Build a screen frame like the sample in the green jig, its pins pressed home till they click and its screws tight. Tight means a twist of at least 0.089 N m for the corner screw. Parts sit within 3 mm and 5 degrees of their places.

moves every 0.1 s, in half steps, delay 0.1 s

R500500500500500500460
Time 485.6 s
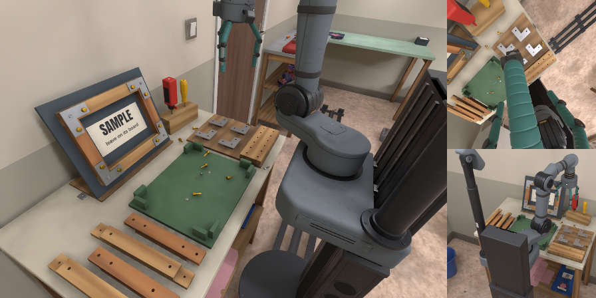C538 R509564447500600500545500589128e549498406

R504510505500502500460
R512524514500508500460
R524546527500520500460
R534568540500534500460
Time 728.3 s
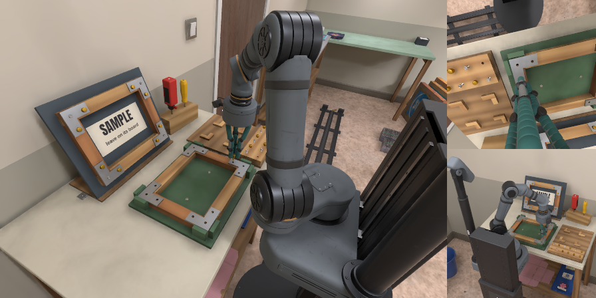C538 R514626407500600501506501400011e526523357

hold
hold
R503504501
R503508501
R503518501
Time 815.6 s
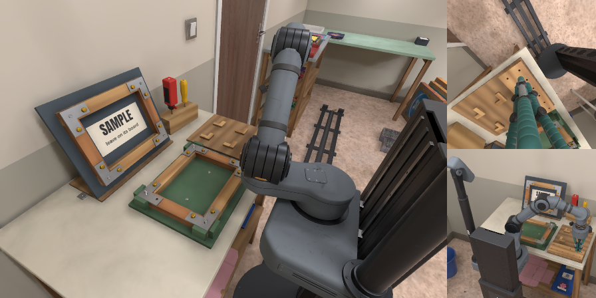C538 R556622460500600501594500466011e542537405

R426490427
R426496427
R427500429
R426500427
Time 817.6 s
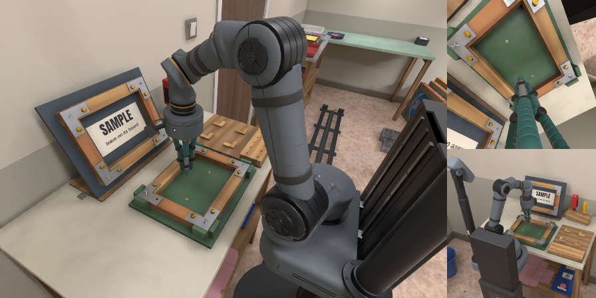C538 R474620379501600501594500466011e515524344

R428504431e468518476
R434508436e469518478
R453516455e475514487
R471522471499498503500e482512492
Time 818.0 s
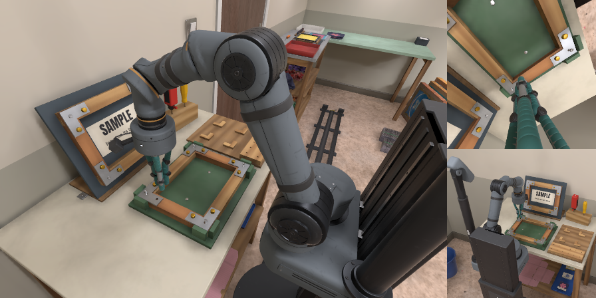C538 R459622364501600501594500466011e508527339

R486520486e490508498
R497514497e499506498
R501508502
hold
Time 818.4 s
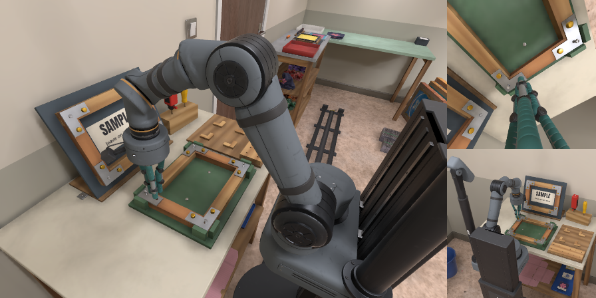C538 R456626361500600500594500467011e505529338

hold
R500500500
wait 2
R499504503
R498508505
R498516505
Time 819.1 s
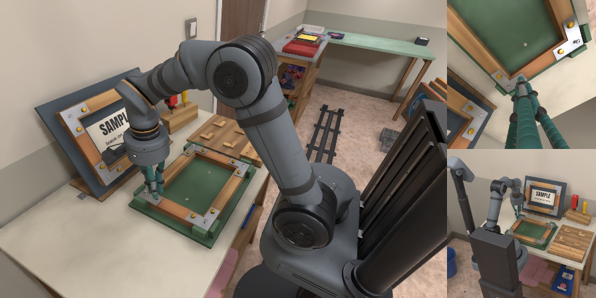C538 R456626362500600500594501467011e505530338

R499524503
R500526500
R502524499
R502524499
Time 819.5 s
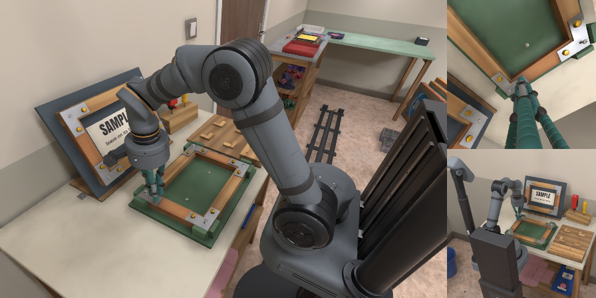C538 R456630363500600500594501467011e504531339

R502524499
R500524500
hold
hold
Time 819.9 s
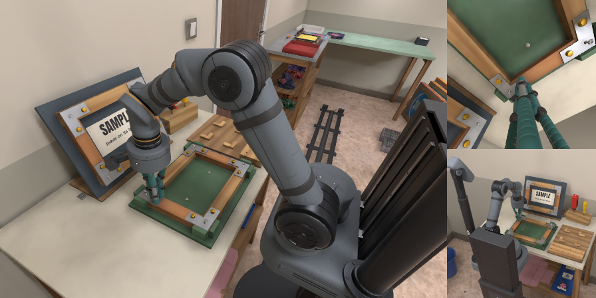C538 R456633363499600501594501467011e503532339

R500510500
R500506500499500498510
R500506500499500498508
hold
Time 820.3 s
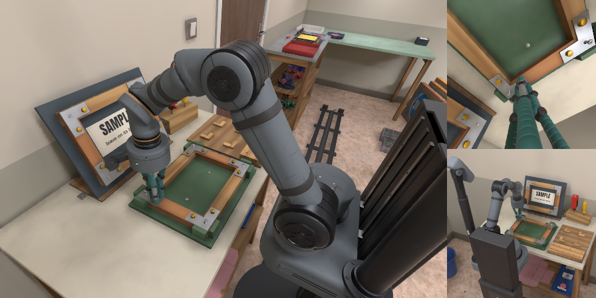C538 R456633363499600500594501466014e503532339

hold
R502500499
R502484499500500500500
R500460500501496502540
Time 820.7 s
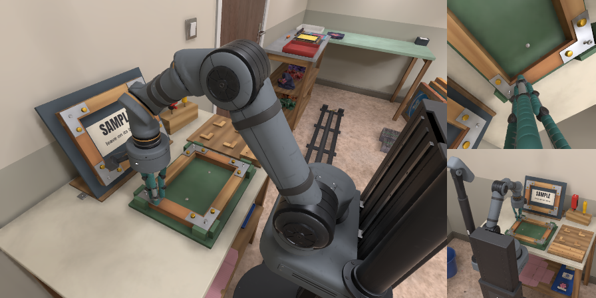C538 R456632362500600500594500467019e503532339

R499426503504484505540
R499402507505474507540
R499390513508466508540
R498386520509460507540
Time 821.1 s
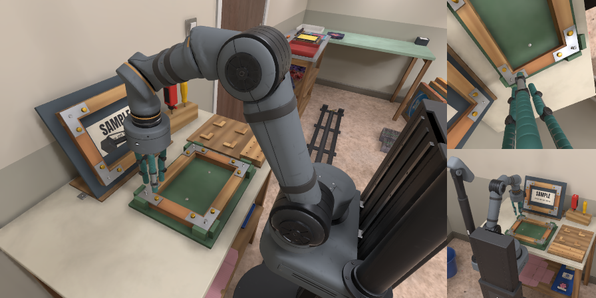C538 R456615363495600503598506480037e509526336

R499386533509456507533
R500394548512454508500
R502416571514454507500
R504438592514452507500
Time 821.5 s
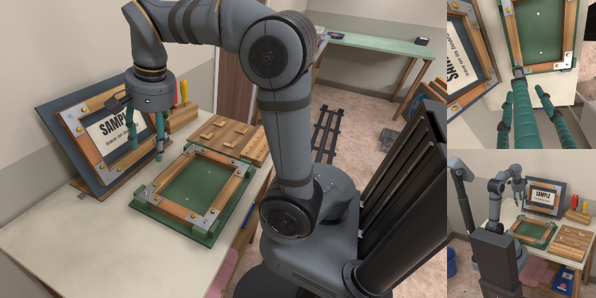C538 R456591372486599509598513515072e517521336

R504462609516450506500
R506476617519450505500
R505480620522450506500
R505480621522450506500
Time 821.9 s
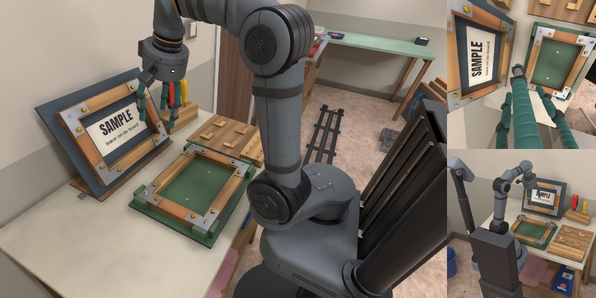C538 R457582396477596515585512552074e517520344

R506480623524450505500e489508557
R505480621526452504500
R505480615527454502500
R506480617527454502500
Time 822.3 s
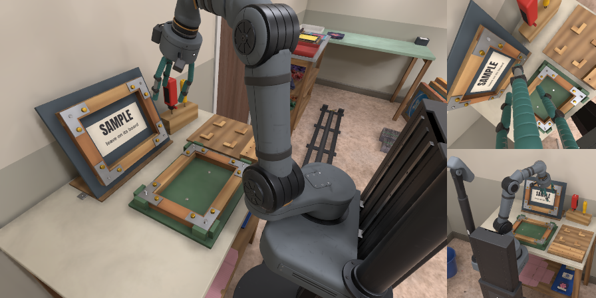C538 R459578423467592521559502581074e515521357

R505480621527456502500
R505480620527460502500
R504486618525464503500
R500494613524468501500
